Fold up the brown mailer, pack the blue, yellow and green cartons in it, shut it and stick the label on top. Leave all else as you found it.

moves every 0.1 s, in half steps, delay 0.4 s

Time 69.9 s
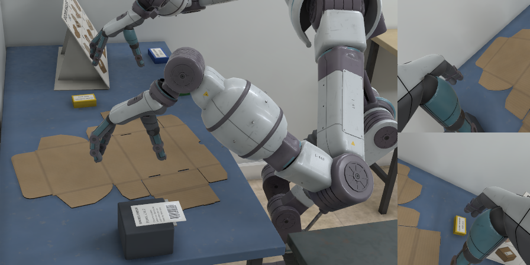C530 R448681671500600500400500497119t521486652i530630654m506630655e502658780 L474679530499600500600501502119t521513652i530370654m506370654e595686520

hold
R500494500e503510493 L500494500e502490496
R500480500e511522484 L500480500e507468489
R499464498e516518476 L500464500e512448485
R500450500499500503500e519506474 L500452500499500503500e512436485
R500440500e518498472 L499440498e509430485
R500444500501500502500e516488473 L500442500e507436489
R500452500e516478481 L500452500e507442493
R500456500e517476482 L498458501501500502500e509446495
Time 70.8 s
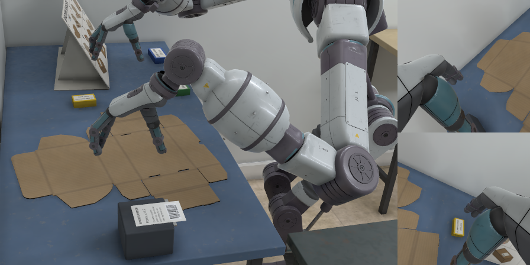C530 R448675671499600500400499497119t521486652i530630654m506630655e504661777 L474674530499600500600501502119t521513652i530370654m506370654e596680517

R500458500e520476483 L500458500e508448497
R500458500501500502500e523474484 L502458499e508448497
R502460499e526472484 L500460500e508446497
R500462500e529474482 L500462500e508444497
R500470500e534480479 L502466499e511446498
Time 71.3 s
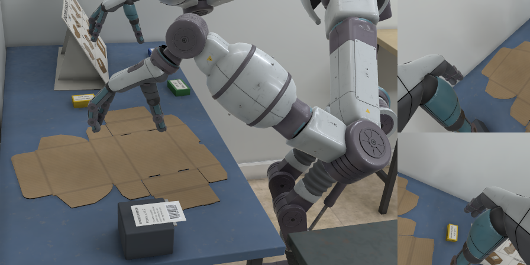C530 R448660671498600500400498497119t521486652i530630654m506630655e509657771 L473659530497600500600503502119t521513652i530370654m506370654e598663514

R502486499499500498500e540486478 L502482499501500497500e513450499
R502504499500500496500e536506478 L503502501500500496500e511464498
R502512499e520518483 L501510502e508484497
hold
R498496501 L497496499
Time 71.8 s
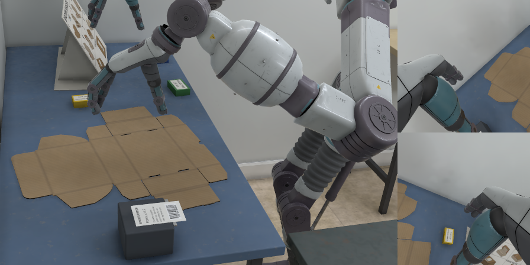C530 R448650671498600500400498497119t521486652i530630654m506630655e516650766 L474648530498600500600502502119t521513652i530370654m506370654e601648514

hold
hold
B497497506
B491491519
B484482537
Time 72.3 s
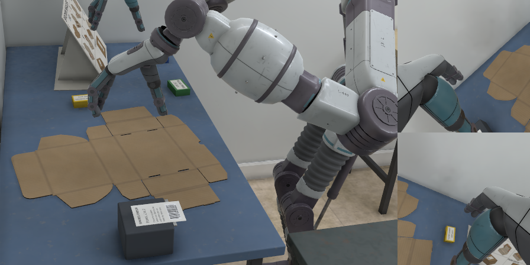C530 R448652671500600500400500497119t521486652i530630654m506630655e521652763 L474650530499600500600501502119t521513652i530370654m506370654e602643513

B478475552
B474470560
B473470560
B476473554
B483480541
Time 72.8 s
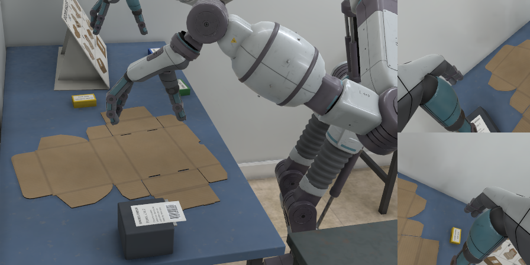C530 R452652663500600500401500489119t521486652i530630654m506630655e519652761 L488651524500600500600500510119t521513652i530370654m506370654e614643517

B491489524
hold
hold
hold
hold
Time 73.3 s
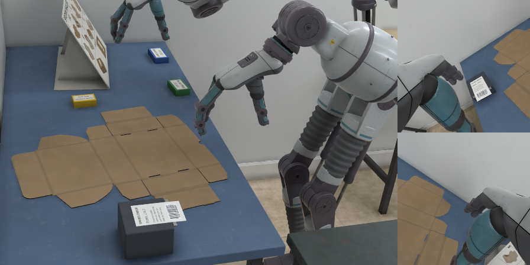C530 R469651647499600500404499470119t521486652i530630654m506630655e514652755 L532649519498600500596502529119t521514652i530370654m506370654e658643535

hold
hold
hold
hold
hold
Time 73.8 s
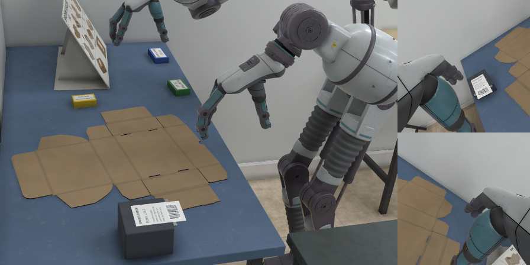C530 R468652646500600500405500470119t521486652i530630654m506630655e513652754 L531650517499600500596501529119t521514652i530370654m506370654e660643536

hold
Rm500499500
Ri498500500m500485501
Ri495500500m500447484
Ri493500499m502431455
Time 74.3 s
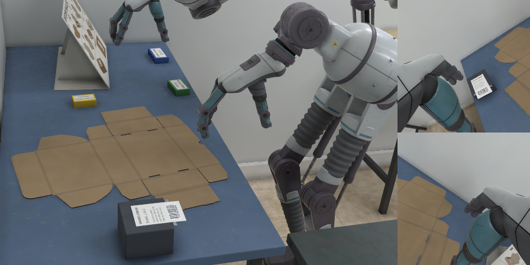C530 R469652646500600500405500470119t521486652i530630654m506630655e513652754 L531650517499600500596501529119t521514652i530370654m506370654e660643536

Ri494500499m503449447
R500500500m502480462 L500500500
hold
Rm500498492
Rm500499495
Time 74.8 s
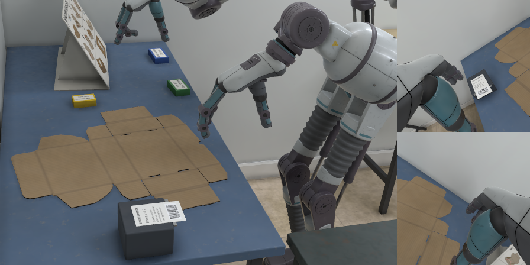C530 R469652646500600500405500470090t521486652i524629653m507564623e513652754 L531650518499600500596501529119t521514652i530370654m506370654e660643536

hold
Li499500500m500503500
Li497500500m500524497
Li494500500m501558479
Li493500499m502566450
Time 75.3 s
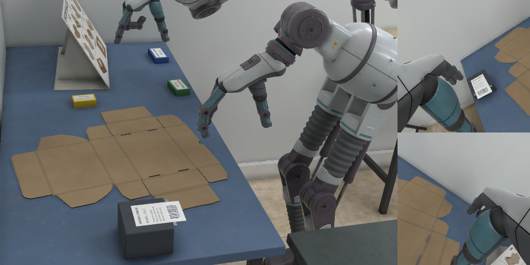C530 R469652646500600500405500470085t521486652i522629653m508554594e513652754 L531650518499600500596501529119t521514652i530370654m506370654e660643536

Lm502544446
Lm502516464
hold
Lm500501496
hold
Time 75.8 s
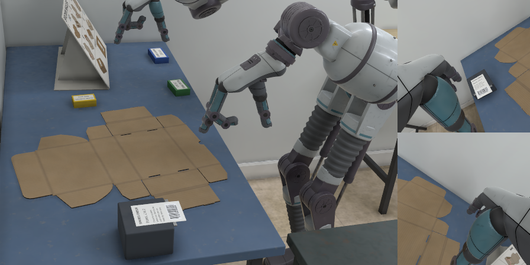C530 R469652646500600500405500470085t521486652i522629653m508554593e514652754 L531650518499600500596501529088t521514652i523373654m507439617e660643536

R500502500t500501500i500492502 L499502503
R494512501t500505501i500488502 L489512516500506500500
R487526501502498499500t500508501i500487501 L476526534500514500500
R480536503501496497500t500509501i500489500 L462538549500520500500
R477542500501496497500t500510500i500490500 L454544559501524502500
R473550502501496497500t500510500i500490500 L452548563501526502500
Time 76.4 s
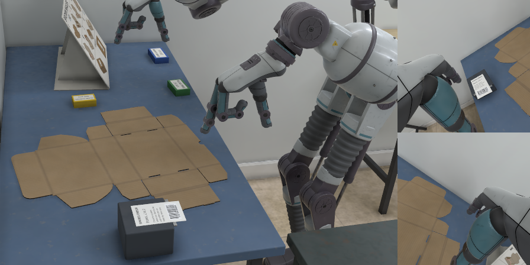C530 R469652646500600500405500470084t521487652i522627653m508554593e514652754 L531650518499600500596501529083t521514652i522374654m508446593e660643536

R472554501501494497500t500510500i500489500 L451548565501526502500
R472554501501494497500t500510500i500489500 L452548567501526502500
R472554501499494498500t500511500i500494500 L452550567501528502500
R472554503499496498500t500511500i500495500 L451550565501528502500e456536525
R472556503501496497500t500511500i500496500 L451550565501526502500
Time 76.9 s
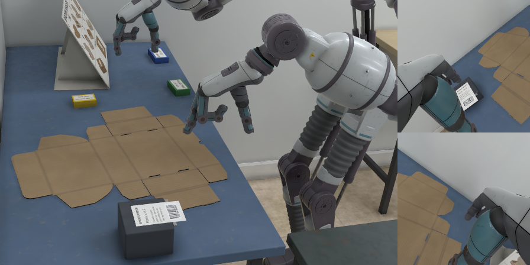C530 R463662646502600501406502467059t522501653i522607654m508554593e516654756 L521660531499600500599501511083t521514652i522374654m508446593e653647538

R471556502501494497500t500502500m500500499e504504507 L452550567501526502500
R472556501501494497500t501512499i502484498m500500497 L451550565501526502500
R472554503501496497500t500501500i500499500m500501500 L451548565501526502500
R472554503501496497500t499502500 L451548565501526502500
R471554502500494500500 L452550567501526502500
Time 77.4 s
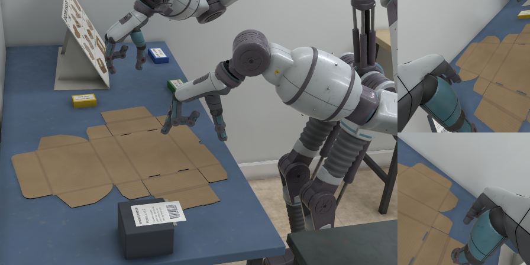C530 R456677647505600502407505462037t522518653i522595654m508554593e518657758 L508674549498600501599502485083t521514652i522374654m508446593e641656543

R472556501500494500500i499502500 L452550567501526502500
R473556502501496497500 L451550565501526502500
R473556502501496497500 L451550565501528502500
R475556501501494497500 L451548565502528503500
R478558502501494497500e500502493 L453550564501526502500
